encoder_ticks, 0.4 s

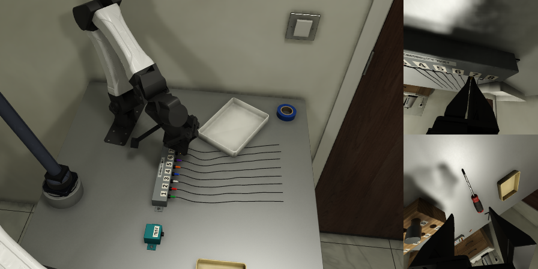R joints -20 -4 111 55 66 -7, 346 -338 118, 40 28 -87, 10 93 34, 75. L joints 35 -23 147 28 114 38, 278 204 30, 58 9 -81, -16 99 0, 4. Camera 486 -525 948, -14 65 -74, 97 24 3
1816,2003,3316,2673,2803,1971,75,2442,1789,3722,2367,3345,2477,4

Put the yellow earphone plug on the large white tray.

1816,2003,3316,2673,2803,1971,75,2393,1800,3638,2378,3334,2430,0
